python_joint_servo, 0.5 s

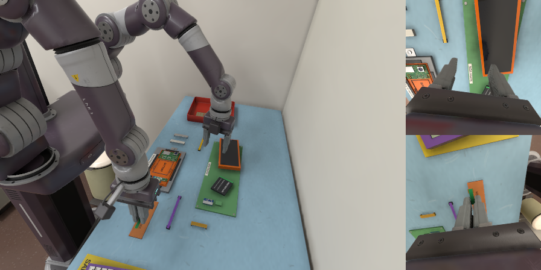R joints 3 8 33 122 1 16 -90, 329 -203 57, 1 0 -100, -100 7 -1, 9. L joints -11 32 22 85 -1 42 -95, 489 107 73, -1 2 -100, 96 -29 -1, 63. Torso joints 653. Base. Camera 494 -506 540, -7 82 -57, 99 13 7
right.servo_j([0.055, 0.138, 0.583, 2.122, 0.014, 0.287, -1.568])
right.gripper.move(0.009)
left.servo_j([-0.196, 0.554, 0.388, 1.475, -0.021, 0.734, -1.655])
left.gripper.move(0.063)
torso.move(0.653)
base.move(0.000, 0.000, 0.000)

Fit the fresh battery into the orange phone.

right.servo_j([0.055, 0.137, 0.583, 2.122, 0.017, 0.288, -1.571])
right.gripper.move(0.000)
left.servo_j([-0.410, 0.826, 0.276, 1.164, -0.005, 0.872, -1.567])
